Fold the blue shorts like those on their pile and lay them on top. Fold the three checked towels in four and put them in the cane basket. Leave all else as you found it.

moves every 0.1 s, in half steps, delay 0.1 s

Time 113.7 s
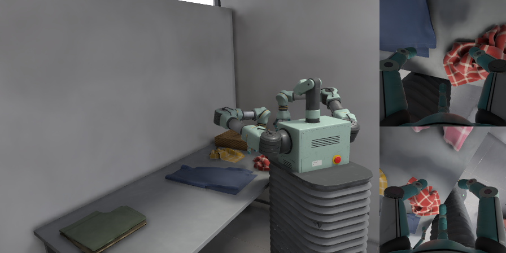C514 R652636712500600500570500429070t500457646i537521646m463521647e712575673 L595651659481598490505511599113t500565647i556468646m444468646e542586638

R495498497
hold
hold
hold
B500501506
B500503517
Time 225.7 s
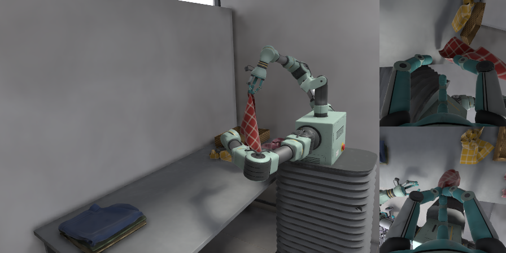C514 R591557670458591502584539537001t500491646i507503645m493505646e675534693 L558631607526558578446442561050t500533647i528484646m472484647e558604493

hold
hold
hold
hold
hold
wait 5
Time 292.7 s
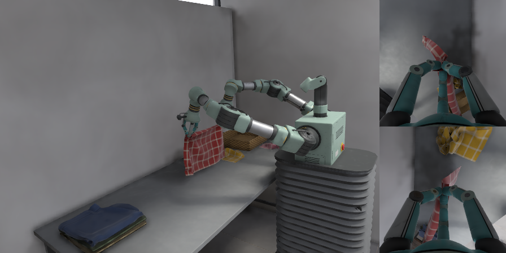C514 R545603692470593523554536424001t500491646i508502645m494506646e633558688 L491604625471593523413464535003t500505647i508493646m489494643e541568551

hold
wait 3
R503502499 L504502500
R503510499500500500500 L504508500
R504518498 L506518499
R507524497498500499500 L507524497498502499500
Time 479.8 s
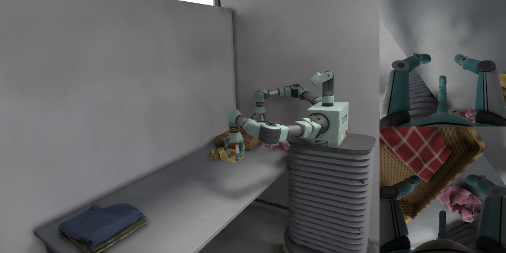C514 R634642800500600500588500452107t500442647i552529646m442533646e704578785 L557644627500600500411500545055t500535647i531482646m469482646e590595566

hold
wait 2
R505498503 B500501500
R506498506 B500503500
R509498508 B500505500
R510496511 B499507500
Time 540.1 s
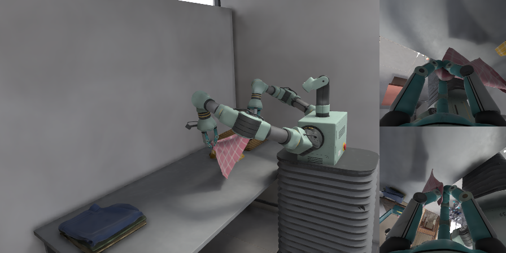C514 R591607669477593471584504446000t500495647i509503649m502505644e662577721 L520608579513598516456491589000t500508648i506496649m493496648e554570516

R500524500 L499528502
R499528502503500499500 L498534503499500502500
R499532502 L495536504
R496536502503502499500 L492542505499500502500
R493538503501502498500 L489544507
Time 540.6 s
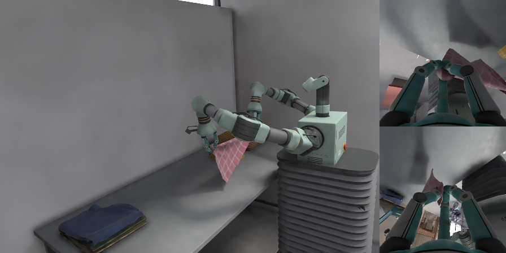C514 R590613670478593472584504446000t500495647i509503649m502505644e661580721 L518615580512598516456491589000t500508648i506496649m493496648e552574515

R491538504502502497500 L487546509498500503500
R490538505 L484544511
R489538507504502498500 L480544513500500504500
R487538509 L476542516500500504500
R485536509504502500500 L471540520500500504500
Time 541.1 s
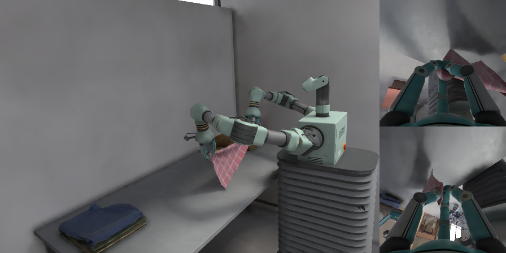C514 R588621671479594474584503445000t500495647i509503649m502505644e658584721 L515624582511598515456491590000t500508648i506496649m493496648e550578517

R481536512 L468540520500500504500
R480536513503504499500 L467540522500500504500
R476534516503504499500 L467540522500500504500
R476532516 L468538520500500504500
R476532516503502499500 L468538520500500504500
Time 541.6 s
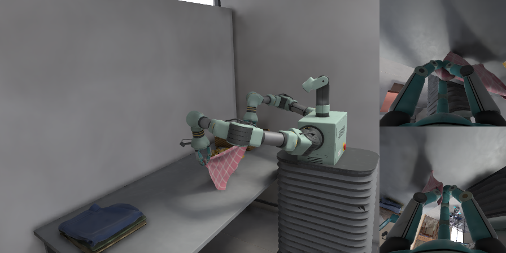C514 R583629673479595476583504444000t500495647i509503649m502505644e656587721 L508633586508599514457491590000t500508648i506496649m493496648e546580523

R476534516503504499500 L471538520500500504500
R476532516 L471538520500500504500
R476532516504504500500 L471538520500500504500
R476532516 L468538520501500506500
R476532516504504500500 L468538520
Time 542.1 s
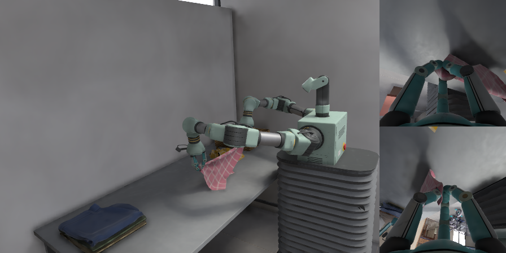C514 R578636676479595478582505443000t500495647i509503649m502505644e652591720 L501642590506599514457490590000t500508648i506496649m493496648e543583528

R473530516 L470538521500498504500
R474528515504504500500 L470536521500500504500
R474530515 L470536521499498506500
R474530515504504500500 L470536521
R473530516 L470538521501500506500
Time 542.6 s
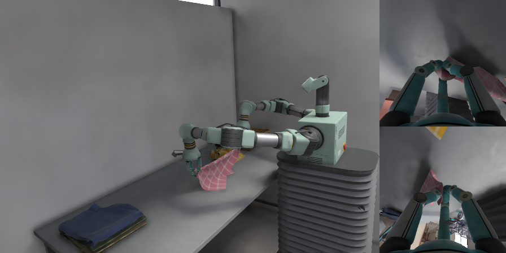C514 R572643679479596481581506441000t500495647i509503649m502505644e649594719 L494650594504599514457489590000t500508648i506496649m493496648e541587535

R473528516504504500500 L469538523
R473528516504502500500 L469538523501500506500t500465472
R473528516506504501500 L471536524
R473530516 L471536524500500504500
R473528516503504502500 L472536522500500504500
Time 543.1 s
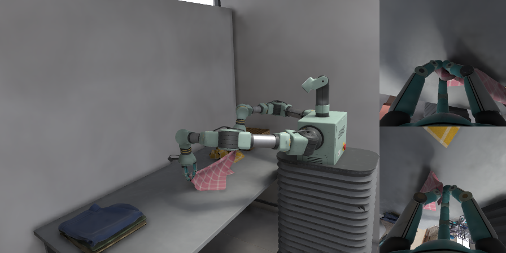C514 R566649683478596484579508440000t500495647i509503649m502505644e645597717 L487658599501599514457488589000t500508648i506496649m493496648e538592543

R473526516503504502500 L472536522500500504500
R474524515 L475532522500500504500
R478524512504504500500 L475528522
R481520512 L478526519500500504500
R484518511 L480522516
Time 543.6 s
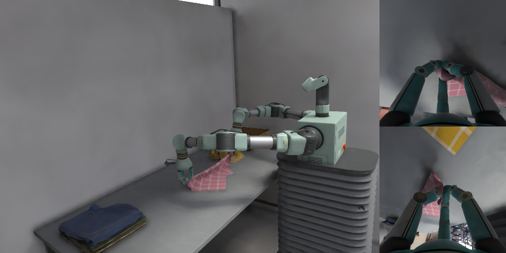C514 R560655686477596487578510438000t500495647i510503649m502505644e641599714 L481665603499599514457487589000t500508648i506496649m493496648e537597552

R485514509502502501500 L486518515
R489512507502502501500 L488516511501500503500
R491508506 L492512509
R494506506502502501500 L494508506
L498504503
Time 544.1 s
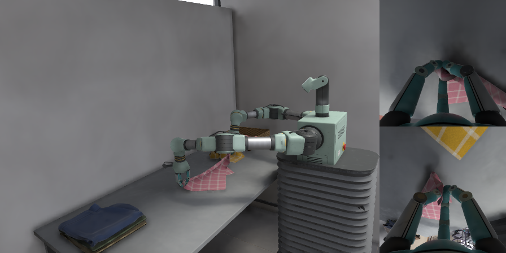C514 R557658688477597488577511438000t500495647i510503649m502505644e639601713 L477670606498599514457487589000t500507648i506496649m493496648e536600557

hold
hold
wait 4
Lt500468476i462523459m539522461
Lt500488489i481512480m520511482
Lt500516498i511494496m490494497
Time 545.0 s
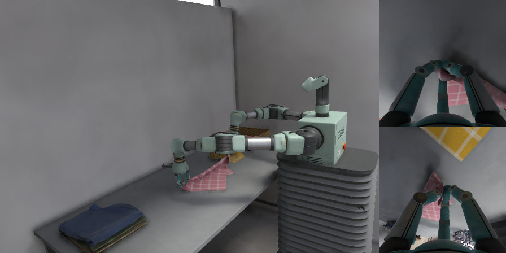C514 R556658688477597489577511437000t500495647i510503649m502505644e639601713 L477671606497599514457486589000t500508647i506496649m492496648e536601558

Lt500527499i525486498m477486499
Lt500530501i528483500m474484500
Lt500517501i519489501m482489501
Lt500505500i507496500m493496500
Li501500501m499500501
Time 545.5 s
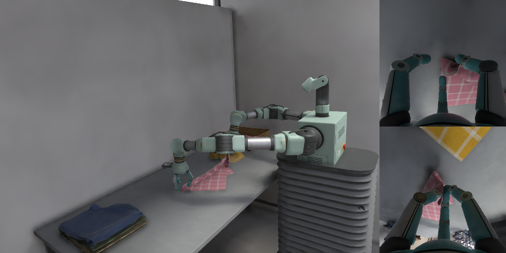C514 R556658688477597489577511437000t500495647i510503649m502505644e639601713 L477671606497599514457486589058t500537646i532482646m468482646e536601558

hold
Lt500499500i499500500
Li499500500
hold
R503498499 L503496499
L500496496
L497496493
L496498491
L495498490
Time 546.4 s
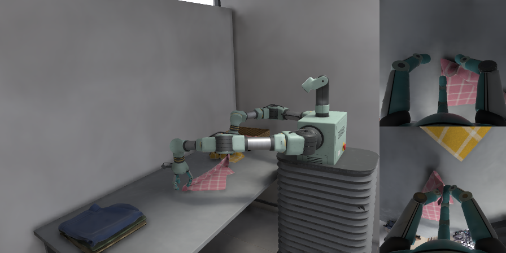C514 R556658688477597489577511437000t500495647i510503649m502505644e639601713 L476671606497599514457486589057t500536646i531482647m468482647e536601559

L495498490
L495498490
L495498490
L496498488
L496498488
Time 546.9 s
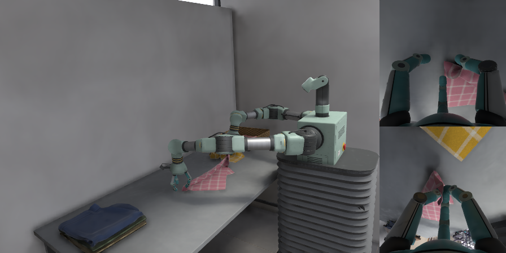C514 R556659688477597489577511437000t500495647i510503649m502505644e639601713 L474671604497599514457486589057t500536646i531482647m468482647e536602560

L497498489
L496498491
L496496491
L495496490
L496496491
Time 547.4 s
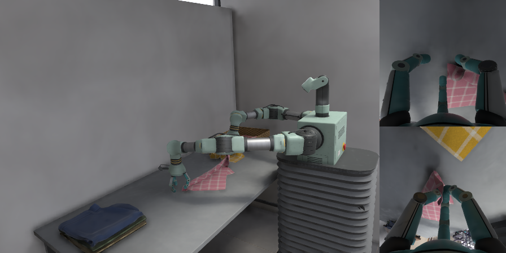C514 R556658688477597489577511437000t500495647i510503649m502505644e639601713 L472671602498599514457486589057t500536646i531482647m468482647e536603561

hold
hold
hold
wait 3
L508496498
hold
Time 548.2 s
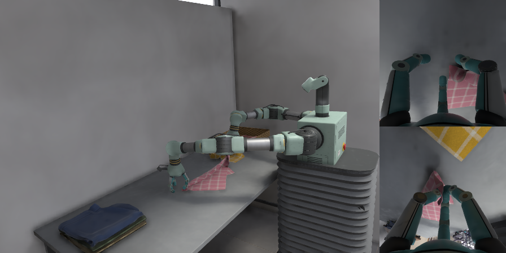C514 R556658688477597489577511437000t500495647i510503649m502505644e639601713 L471671601497599514457486589057t500536646i531482647m468482647e536604562

hold
hold
hold
L511486497500496500500
L517476496498490499500
L525460494497484498500
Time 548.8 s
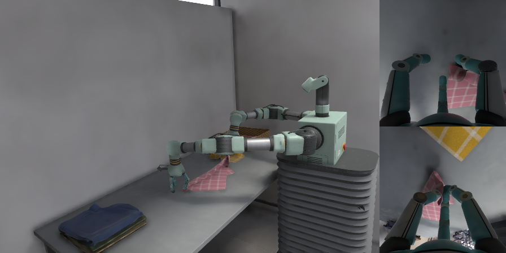C514 R556659688477597489577511437000t500495647i510503649m502505644e639601713 L472670600497599514456487589056t500536646i531482647m468482647e536602560

L533450497497478498500
L543448496495472497500
L552452497495466497500
L560462498496462495500e506458461
L569472503496460495500e508464460
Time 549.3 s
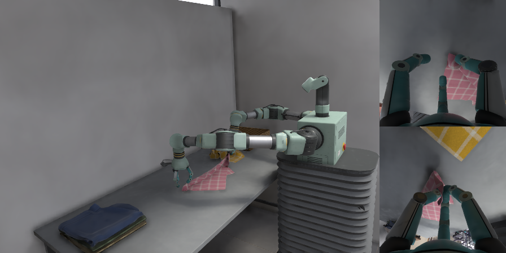C514 R556658688477597489577511437000t500495647i510503649m502505644e639601713 L479661600497599510439490579056t500536646i531482647m468482647e537594551

L575482509496458495500
L580488512496458495500
L582490516498456496500
L584490517499456494500
L585492518499456494500
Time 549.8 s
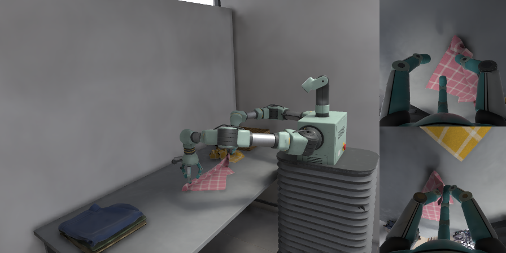C514 R556659688477597489577511437000t500495647i510503649m502505644e639601713 L494659602497600507419494558056t500536646i531482647m468482647e539589542

L584492517498458496500
L581494518496458495500
L578498515496458495500
L574504513496456495500
L573512512497456498500
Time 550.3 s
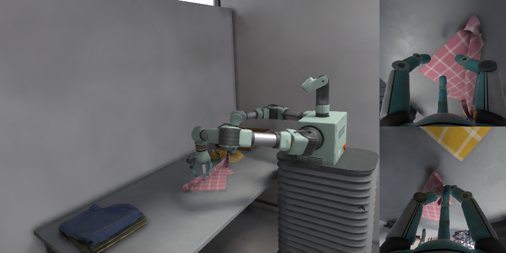C514 R556658688477597489577511437000t500495647i510503649m502505644e639601713 L510659605498600504405497531056t500536646i531482647m468482647e540587539

L570522513497456498500
L567530514497458498500
L563536513497458498500
L561540512497460498500
L553540510497464498500
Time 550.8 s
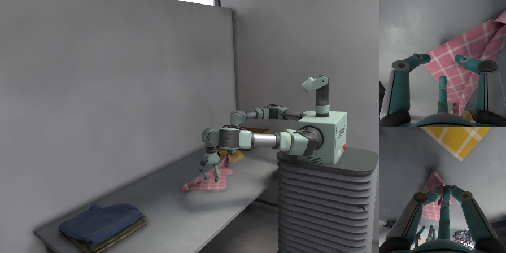C514 R556658688477597489577511437000t500495647i510503649m502505644e639601713 L523665608499600501400498502056t500536646i531482647m468482647e539590540

L547536508497470498500
L535530505498476499500
L527522505498482499500
hold
hold
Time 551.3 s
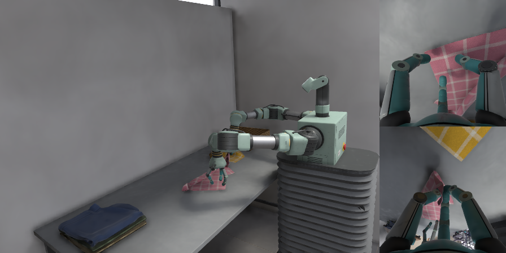C514 R556659688477597489577511437000t500495647i510503649m502505644e639601713 L530672609499600500401499485056t500536646i531482647m468482647e538593542

L504498500
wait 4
L499498502
hold
hold
hold
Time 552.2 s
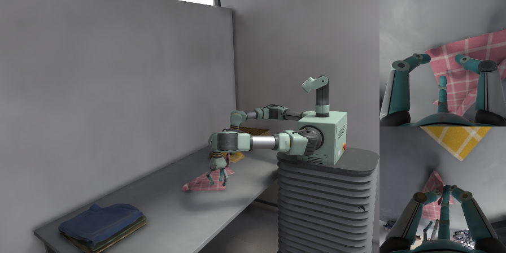C514 R556659688477597489577511437000t500495647i510503649m502505644e639601713 L529672609500600500401500485056t500536646i531482647m468482647e538593542

hold
L503498499
L503504499
L503510502
L503516502
L503518502
L503518502
L503518502
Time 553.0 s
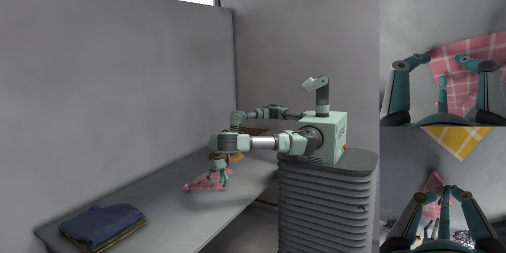C514 R556659688477597489577511437000t500495647i510503649m502505644e639601713 L529675609500600500401500485056t500536646i531482647m468482647e538595543

L503516502
L502512501
L503508499
hold
L501504498
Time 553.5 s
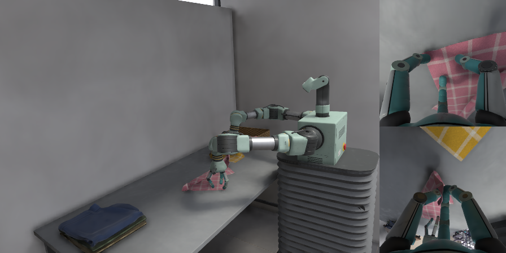C514 R556658688477597489577511437000t500495647i510503649m502505644e638601713 L530677610500600500401500485056t500536646i532482646m469483646e538596543

hold
hold
Lm499499500
Lm499499501
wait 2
Lt500496500i496502500m504502500
hold
Lt500496500i496502500
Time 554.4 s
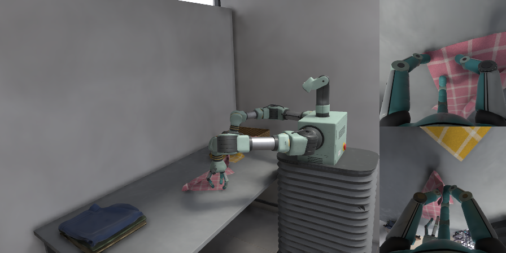C514 R556658688477597489577511437000t500495647i510503649m502505644e638601712 L529677610500600500401500485053t500534646i530483646m470483646e538596543

L503502499t500496500i496502500m504502500
Lt500496500
Lt500496501i497502501m503502501
L501504498t500496501i497502501m503502501
L502504497t500496500i496502500m503502500
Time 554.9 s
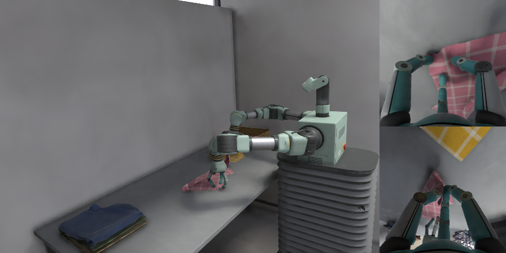C514 R556658688477597489577511437000t500495647i510503649m502505644e638601713 L529677610500600500401500485042t500528647i526486646m475485646e538596543

L502504497t500494500i496502500m504503500
L502504497500500500500t500494500i496502500m504503500
Lt500495500i496502500m504502500
Lt500495500i496502500m504502500
Lt500495500m504502500
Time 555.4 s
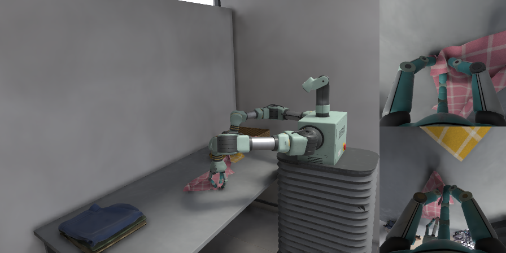C514 R556658688477597489577511437000t500495647i510503649m502505644e638601713 L529677610500600500401500485028t500520647i520489646m480488646e538596543

Lt500495500i497502500
Lt500495500i497502500m503502500
Lt500496500m503502500
Lt500496501i497502501m503502501
Lt500496501i497502501m503502501
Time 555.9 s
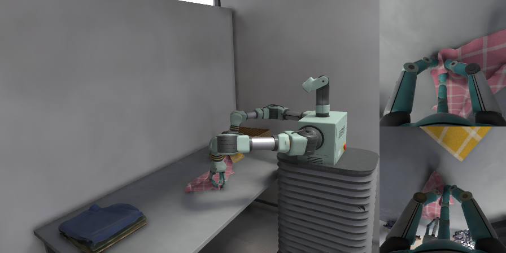C514 R556658688477597489577511437000t500495647i510503649m502505644e638601713 L529677610500600500401500485016t500512646i515491646m484491646e538596543

Lt500496500i497502500m504502500
Lt500495500i496502500m504503500
Lt500495500i496502500m504503500
Lt500495500i496502500m504503500
Lt500500499i495503500m505503500
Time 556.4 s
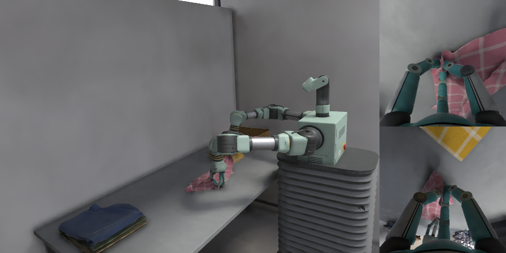C514 R556658688477597489577511437000t500495647i510503649m502505644e638601713 L529677610499600500401500485006t500506647i512493647m489493647e538596543

L504504498t500500499i499501499m505504499
Lt500492496i492505495m508505495
Lt500478488i477513483m523513483
Lt500468477i465520468m535520467
Lt500466473i462523462m537523461
Lt500467474i463523463
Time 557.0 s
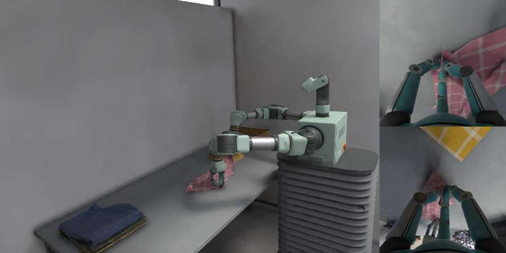C514 R556658688477597489577511437000t500495647i510503649m502505644e638601712 L529677610500600500401500485001t500504646i509493646m493494646e538596543

Lm536522462
hold
hold
L503504499m536523463
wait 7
L504502498
hold
L504504498
hold
hold
hold
hold
hold
hold
L504502498
hold
L504504498
hold
hold
R506492499 L504498498
R508486495 L504490498500502500500
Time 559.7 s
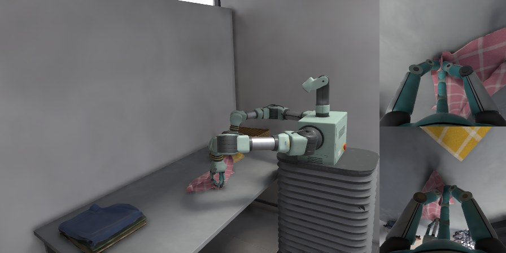C514 R556658688477597489577511437000t500495647i510503649m502505644e639601713 L529677610499600500401499485001t500504646i509493646m493494646e538596543

R511476493498500499500 L504480498500504500500
R515470491 L504468498500506500500
R521462489499500497500 L502454497500506500500
R525454487499500497500 L502446497500508500500
R527446484499500497500 L502438497500510500500
